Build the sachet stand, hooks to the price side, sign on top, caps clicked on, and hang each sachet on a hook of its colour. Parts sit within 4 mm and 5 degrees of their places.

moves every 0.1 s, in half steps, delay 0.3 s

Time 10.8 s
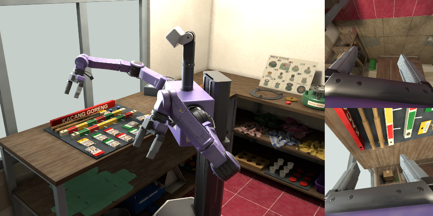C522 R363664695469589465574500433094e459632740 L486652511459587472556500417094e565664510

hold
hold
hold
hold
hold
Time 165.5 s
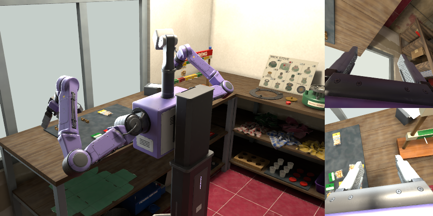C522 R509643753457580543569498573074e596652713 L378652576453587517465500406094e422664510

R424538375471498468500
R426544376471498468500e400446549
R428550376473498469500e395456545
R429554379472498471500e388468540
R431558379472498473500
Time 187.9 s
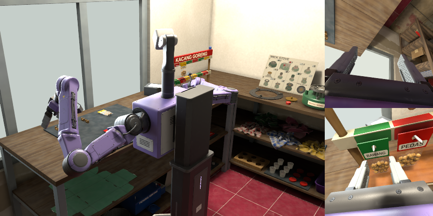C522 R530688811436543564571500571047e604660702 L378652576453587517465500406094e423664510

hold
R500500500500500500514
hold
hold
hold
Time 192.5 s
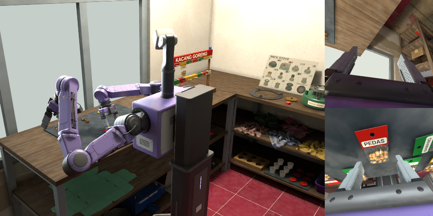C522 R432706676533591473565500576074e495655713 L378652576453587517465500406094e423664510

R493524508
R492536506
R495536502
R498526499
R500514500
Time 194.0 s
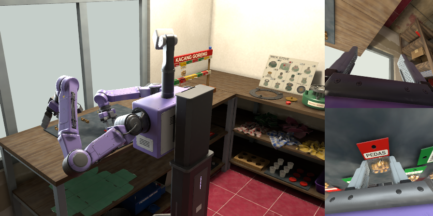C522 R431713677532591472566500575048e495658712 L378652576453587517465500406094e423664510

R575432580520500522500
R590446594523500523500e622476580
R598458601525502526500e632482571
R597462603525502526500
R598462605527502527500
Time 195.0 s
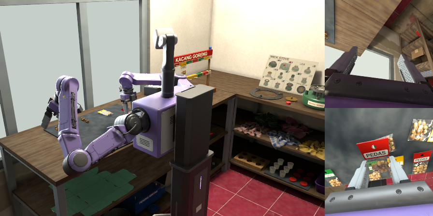C522 R457691706504600496567500574048e538647733 L378652576453587517465500406094e423664510

R598460605527502527500
R598460605527502527500
R597458603528502527500
R597458603528502527500
R597456603528502527500
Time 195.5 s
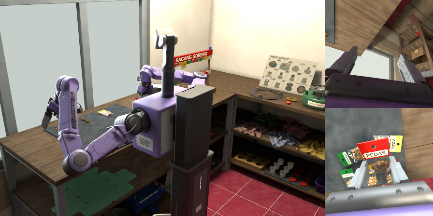C522 R477683727485598514568500573048e570646729 L378652576453587517465500406094e423664510

R597456603527502527500
R599456604527502527500
R599456604527502527500
R599456604527502527500e579524411
R599456604526502528500
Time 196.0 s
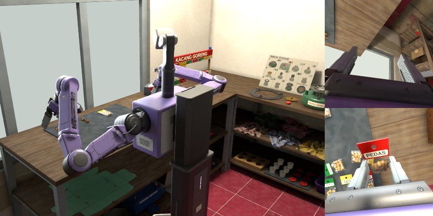C522 R496675748467589532569499573048e596649714 L378652576453587517465500406094e423664510

R599456604528502529500
R599454602528502529500
R599454602528504529500
R599454602526504528500
R599452602526502528500
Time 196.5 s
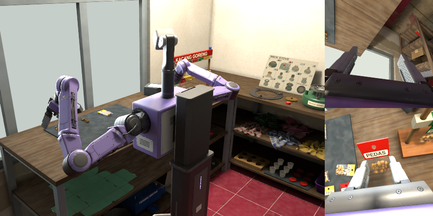C522 R516666769452574547569499572048e608655697 L378652576453587517465500406094e422664510

R595454602527502527500e504528484
R578462607525502526500e494520504
R553472606522502523500
R515488595515502516500
R485502577
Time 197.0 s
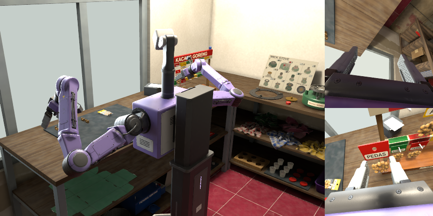C522 R535657789440554559570500571048e610661692 L378652576453587517465500406094e423664510

R476506549505502504500
hold
hold
hold
hold
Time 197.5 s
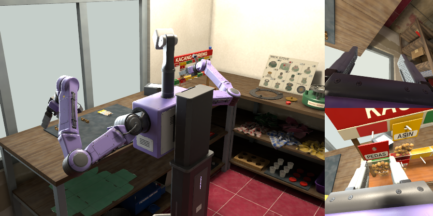C522 R537655806436543564571501570048e606661699 L378652576453587517465500406094e423664510

hold
hold
R491494501499500497500
R485490505498500495500
R478490513
R476496519497500497500
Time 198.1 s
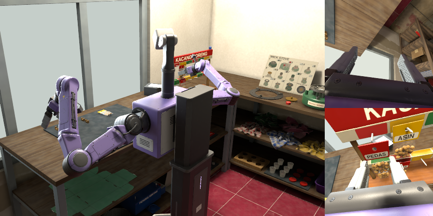C522 R537655806436542564571501570048e606661700 L378652576453587517465500406094e423664510

R475502523
R476506525
R476508525
R477508522
R484506515
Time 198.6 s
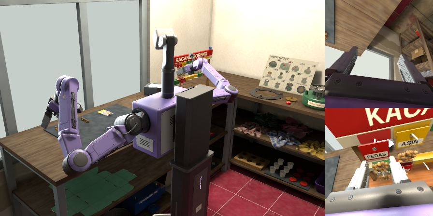C522 R532654809437545563571500570048e603658704 L378652576453587517465500406094e423664510

hold
hold
hold
R500500500500500500513
hold
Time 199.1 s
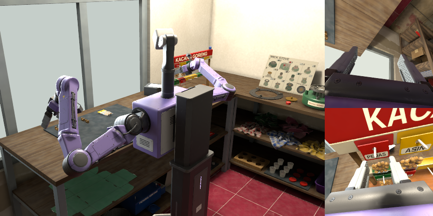C522 R529655812437545563571500570048e601657707 L378652576453587517465500406094e423664510

hold
hold
R503498497
R519494481
R534490459
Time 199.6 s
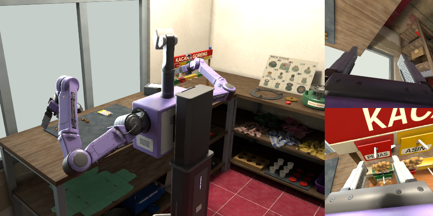C522 R529655812437545563571500570061e601657707 L378652576453587517465500406094e423664510

R535490427494500494500
R518496402486498485500
R484510384477498475500e525488465
R455526377471496468500
R435536374468496465500
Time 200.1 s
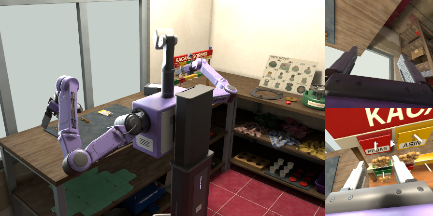C522 R533654806438546563571500570061e605659701 L378652576453587517465500406094e423664510

R426542374468496465500
R424542375468498465500
R425542373467498467500
R423540372469498468500
R425540373470498470504
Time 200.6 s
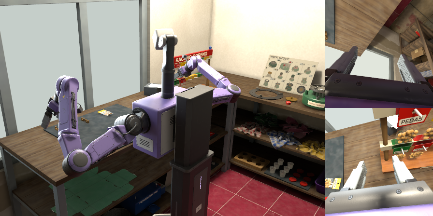C522 R524660781449569551570499572061e607655700 L378652576453587517465500406094e423664510

R424538373472498471500
R424538373472496471505
R424538373472496471500
R424536373474496472505
R424536373475498474500
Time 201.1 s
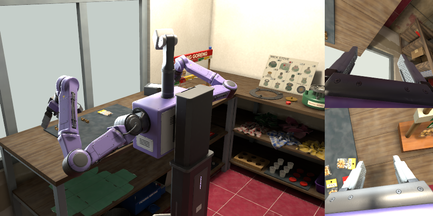C522 R509667756465587535569499573070e600651709 L378652576453587517465500406094e422664510

R424534373477498477500
R424534373478498477500
R426534376480498478500e380490563
R426534376480498480500
R424534375481498481500
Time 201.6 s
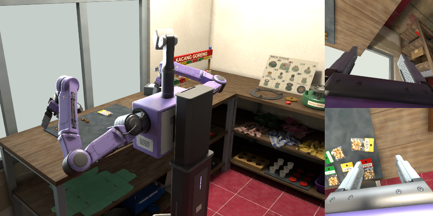C522 R494675731481596519567499574075e582647723 L378652576453587517465500406094e423664510

R424534375481498482500
R423534377483498483500
R425532377484498486500
R423532377486498486500
R423532377488500487500e350526491
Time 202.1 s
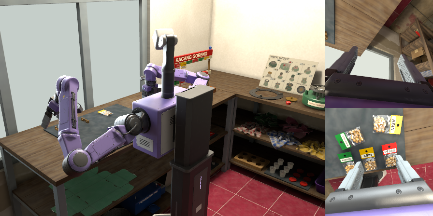C522 R479681707495600506566499575075e555646733 L378652576453587517465500406094e423664510

R422532379487500489500e354530475
R422532379487500489500
R422532379488500492500
R421532378490498492500
R421532378491498495500
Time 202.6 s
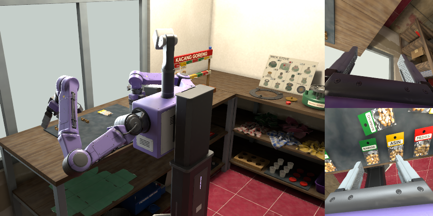C522 R464688682505600497566499575075e525649731 L378652576453587517465500406094e423664510

R420532380491498495500
R420534380493500495500
R424544388
R432554399496500499500
R450564427
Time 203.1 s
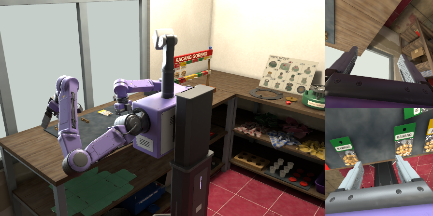C522 R448694658512599491565499576075e500654718 L378652576453587517465500406094e423664510

R469566457
R485550482
hold
hold
hold
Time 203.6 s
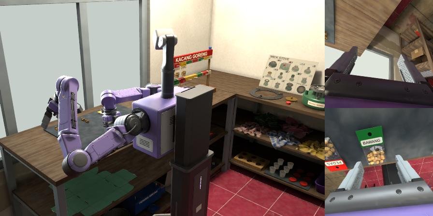C522 R438705641514598490565499576075e489660706 L378652576453587517465500406094e423664510

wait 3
R499500502
hold
hold
R497512503498500499500
R495522502498502499500
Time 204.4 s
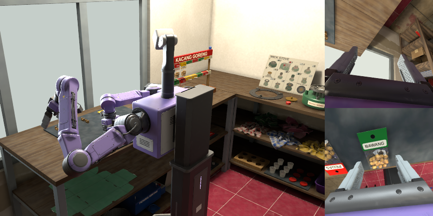C522 R437708641513599489565500576075e489661706 L378652576453587517465500406094e423664510

R495534502
R496534501
R498526499
R500514500
hold
R500500500500500500471
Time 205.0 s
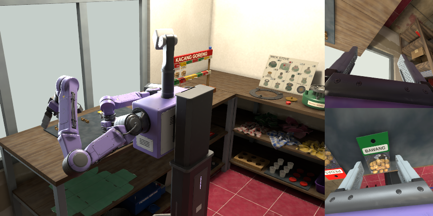C522 R436713641513598488566500576075e490664705 L378652576453587517465500406094e423664510

R500500500
hold
hold
R502494501500500500494
R503470503e499492502
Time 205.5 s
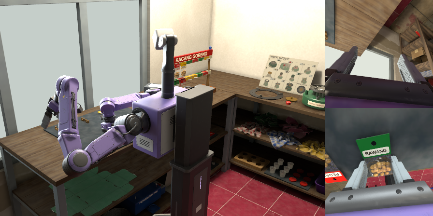C522 R436714641513598488566500576051e490664705 L378652576453587517465500406094e423664510

R507442511499500502500
R523418532501498504500
R541412557500496506500
R562420582501496509500
R576432597500496511500
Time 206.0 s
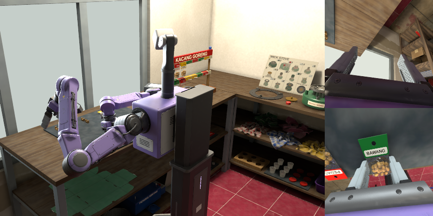C522 R437708642513598488566501576047e491662707 L378652576453587517465500406094e423664510

R581442606500494513500
R584448609500494513500
R584450609502494513500
R586450610502494513500
R586452610502494513500
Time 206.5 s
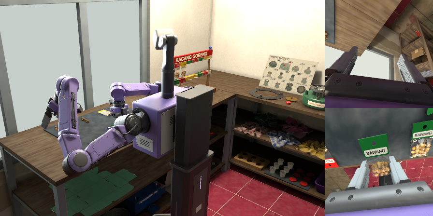C522 R449694659505599488563506577047e509655723 L378652576453587517465500406094e423664510

R585454611500494513500
R583456611499494515500e661486520
R583458611498492516500e666492506
R583458611500492519500
R585460611499492521500
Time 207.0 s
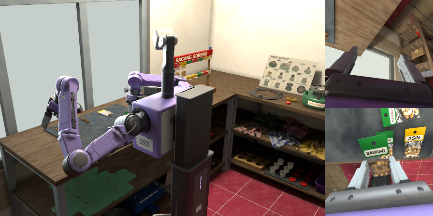C522 R466684681495599488559512580047e539651733 L378652576453587517465500406094e423664510

R585460611498492523500
R583462611497492526500
R583462613498494529500
R581464612501494532500
R581464612502496535500
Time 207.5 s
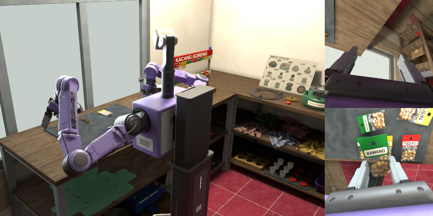C522 R484675705480597486551523583047e573649728 L378652576453587517465500406094e423664510

R580464614505496538500
R582466615507498541500e594488404
R581466616510500542500e579494409
R581468618514502543500e563500419
R581468618518504545500e548508430
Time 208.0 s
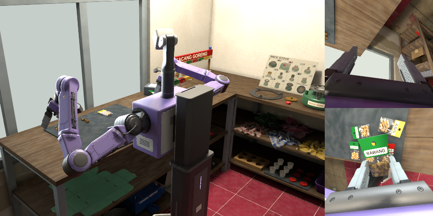C522 R498668725460590486542532585047e599646710 L378652576453587517465500406094e423664510

R582470621521508543500e539514440
R582472621523510542500e531518449
R584474622526514541500e523522459
R584474622528516540500e517522470
R586476622530518536500
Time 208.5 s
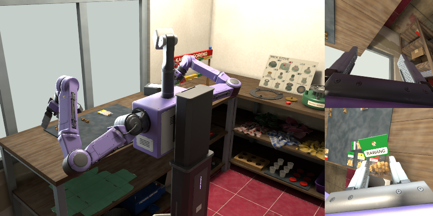C522 R514662749434575495533535588047e609648696 L378652576453587517465500406094e423664510

R588478623530520534500
R587480625532524530500
R589482625532526529500
R589482625534530525500e494522511
R591484626532532522500e490522516
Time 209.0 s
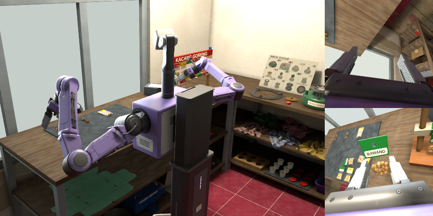C522 R531657773418554516535527590047e611653692 L378652576453587517465500406094e422664510

R593486627532534518500e487518519
R593488625533536516500e484518526
R593490625532538511500e482514527
R591494626529540508500e477510534
R569498627526538505500e469504546
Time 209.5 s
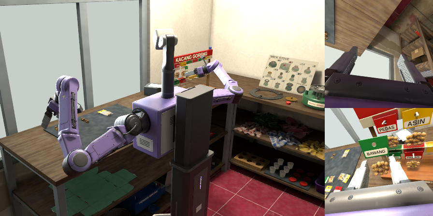C522 R550654799416534542549514586047e609657696 L378652576453587517465500406094e423664510

R545506624522532504500e459494562
R508510607515522501500
R483514583508514501500
R475510551
hold
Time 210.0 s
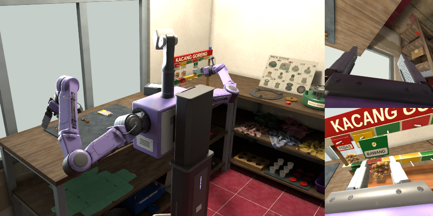C522 R565654823428520566568502573047e602657706 L378652576453587517465500406094e423664510

hold
hold
hold
hold
hold
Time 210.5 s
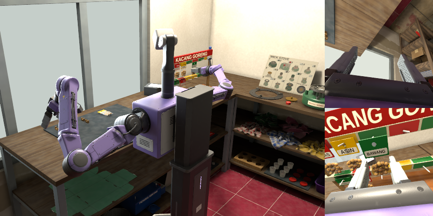C522 R562655832431518570571500570047e599656710 L378652576453587517465500406094e423664510

hold
R497498497
hold
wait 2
R500500500
hold
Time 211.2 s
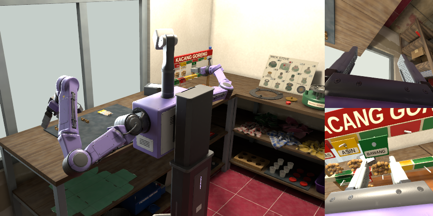C522 R561655832431518570571500570047e599656710 L378652576453587517465500406094e423664510

hold
R490498509502500501500
R481496519504500501500
R472498526
R470504530
R470508530
R473508528
R480506520
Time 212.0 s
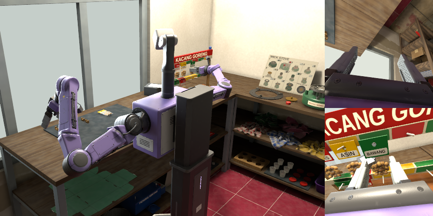C522 R558655835430517570571500571047e596655713 L378652576453587517465500406094e423664510

hold
hold
hold
hold
hold
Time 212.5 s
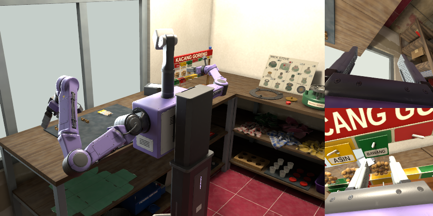C522 R554656839431517570571500570047e592653717 L378652576453587517465500406094e423664510

hold
hold
R502502501
hold
hold
R500500500
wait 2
R500500500500500500514
